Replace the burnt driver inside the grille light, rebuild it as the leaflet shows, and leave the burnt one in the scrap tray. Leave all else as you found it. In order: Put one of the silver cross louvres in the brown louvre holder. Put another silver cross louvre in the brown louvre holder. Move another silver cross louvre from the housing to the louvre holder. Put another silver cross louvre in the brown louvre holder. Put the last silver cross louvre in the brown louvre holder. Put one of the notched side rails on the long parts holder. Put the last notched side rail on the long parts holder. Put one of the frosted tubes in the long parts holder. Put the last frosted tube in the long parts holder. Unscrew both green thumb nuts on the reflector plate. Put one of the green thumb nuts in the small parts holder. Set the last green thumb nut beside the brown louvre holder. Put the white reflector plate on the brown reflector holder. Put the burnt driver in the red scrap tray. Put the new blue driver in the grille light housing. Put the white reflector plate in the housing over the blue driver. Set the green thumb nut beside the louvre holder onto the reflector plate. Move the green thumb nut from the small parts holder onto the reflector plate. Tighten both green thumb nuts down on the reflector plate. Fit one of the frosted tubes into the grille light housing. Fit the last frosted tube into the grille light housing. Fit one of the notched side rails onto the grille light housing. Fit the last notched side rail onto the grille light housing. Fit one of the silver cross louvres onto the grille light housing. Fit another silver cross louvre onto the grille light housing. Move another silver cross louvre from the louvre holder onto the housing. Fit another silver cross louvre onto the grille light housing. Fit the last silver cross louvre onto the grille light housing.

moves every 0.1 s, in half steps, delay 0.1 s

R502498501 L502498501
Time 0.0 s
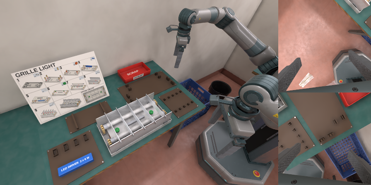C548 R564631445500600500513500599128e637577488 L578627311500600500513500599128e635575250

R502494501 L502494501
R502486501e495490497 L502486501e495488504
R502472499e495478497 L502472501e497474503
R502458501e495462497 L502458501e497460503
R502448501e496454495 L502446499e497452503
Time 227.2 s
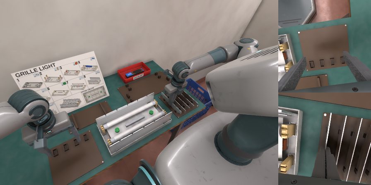C548 R556672391500600500585500553001e636586410 L430641307500600500415500447099e390563233

R494416494
R482410487
R461412472500500500500
R440418460e421448521
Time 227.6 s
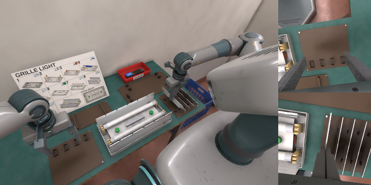C548 R553657389500600500585500553001e634579411 L430641307500600500415500447099e390563233

R419436448e390448526
R405452437
R396470432
R394482431
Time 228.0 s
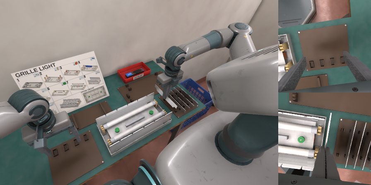C548 R537647379500600500585500553001e612570416 L430641307500600500415500447099e390563233

R397492430e351488505
R397498430e358486498
R397502430
R396504432
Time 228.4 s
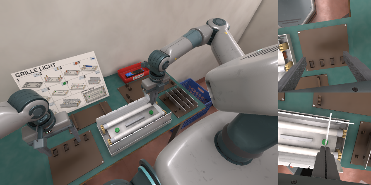C548 R518647367501600500585499553001e586568416 L430641307500600500415500447099e390563233

R396504432
R396506432
R396506432e373502460
R396506432
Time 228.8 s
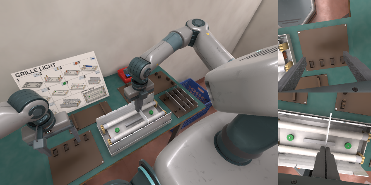C548 R499648355501600500585499553001e562568410 L430641307500600500415500447099e390563233

R396506432
R401506432
R408506439
R420504446
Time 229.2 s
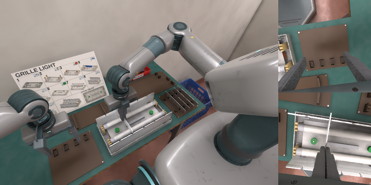C548 R481649344501600500585499553001e542569401 L430641307500600500415500447099e390563233

R442504461
R462502473
R482500487
hold
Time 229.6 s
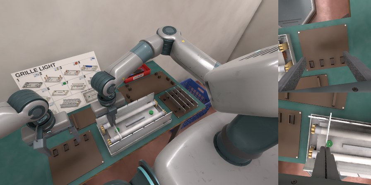C548 R472650338501600500585499553001e533571396 L430641307500600500415500447099e390563233

hold
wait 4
R504498500
hold
hold
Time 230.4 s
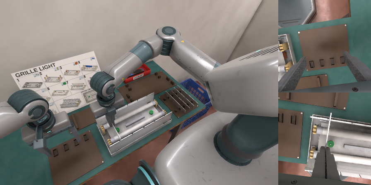C548 R472650338500600500585500553001e533571396 L430641307500600500415500447099e390563233

hold
R503504499
R504512498
R504520498
R503524499
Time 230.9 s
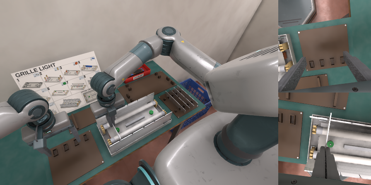C548 R472652338500600500585500553001e533572396 L430641307500600500415500447099e390563233

R503526499
R503526499
R503526499
R503524499
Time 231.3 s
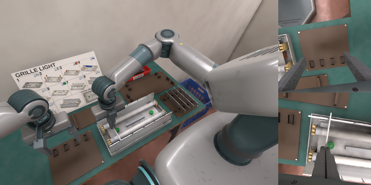C548 R472656338500600500585500553001e533575396 L430641307500600500415500447099e390563233

R503520499
R501512498500500500521
hold
hold
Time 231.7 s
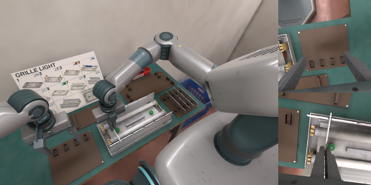C548 R472660338500600500585500553022e532577396 L430641307500600500415500447099e390563233

hold
R503496499
R503486499
R503472499e501480498
R503456499e506468501
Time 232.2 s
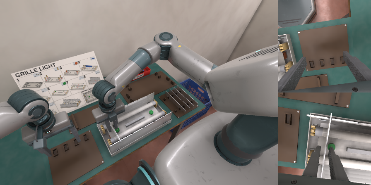C548 R472659338500600500585500553022e532576396 L430641307500600500415500447099e390563233

R504448500
R511456504
R522472513
R541486524
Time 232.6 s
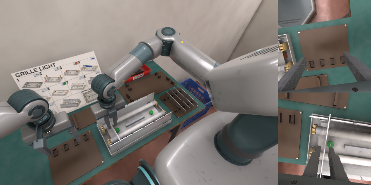C548 R473651338500600500585500553022e535570397 L430641307500600500415500447099e390563233

R561498538
R584506551
R597512559
R604514563
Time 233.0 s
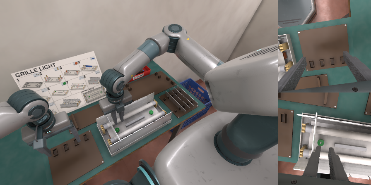C548 R486651347500600500585500553022e547571405 L430641307501600500415500447099e390563233

R606516564e613508552
R606518564e614506543
R606520564
R606520564
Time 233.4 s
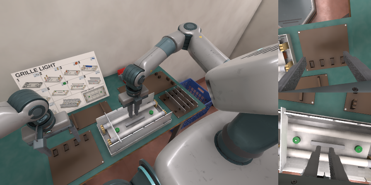C548 R502654357500600500585500553022e568572413 L430641307501600500415500447099e390563233

R606522564
R606522564
R605522566e634514513
R606522564e640512506
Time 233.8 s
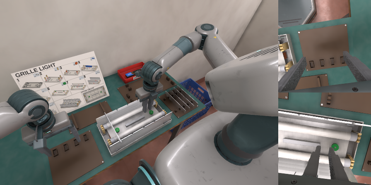C548 R520658369500600500585500553022e592576417 L430641307500600500415500447099e390563233

R606520564e641512497
R606522564e639518489
R605520566e641516481
R606522564e639514473
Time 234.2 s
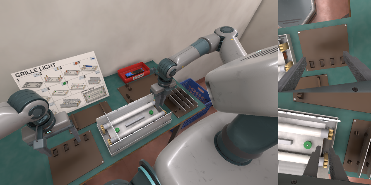C548 R539662380500600500585501553022e617578416 L430641307500600500415500447099e390563233

R604520563
R596516558
R582514550
R562512536
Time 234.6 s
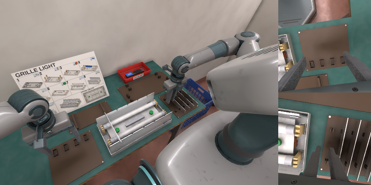C548 R556666391500600499585501553022e640581409 L430641307500600500415500447099e390563233

R541508524
R522504513
hold
hold
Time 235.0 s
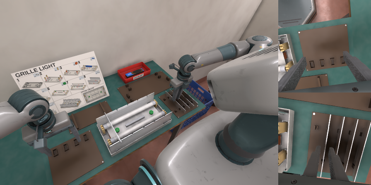C548 R563668396500600500585500553022e646582406 L430641307500600500415500447099e390563233

hold
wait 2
R499498497
hold
hold
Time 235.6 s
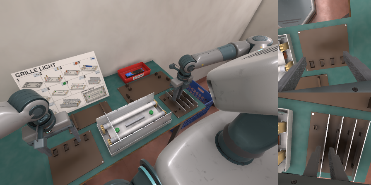C548 R563667396500600500585500553022e646582406 L430641307500600500415500447099e390563233

hold
R498508499
R498516499
R499524497
R501528498
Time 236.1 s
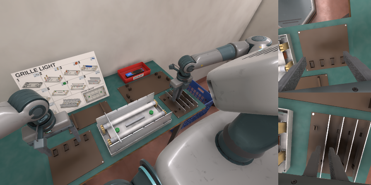C548 R563669396500600500585500553022e645583407 L430641307500600500415500447099e390563233

R501532498
R501530498
R501524498
hold
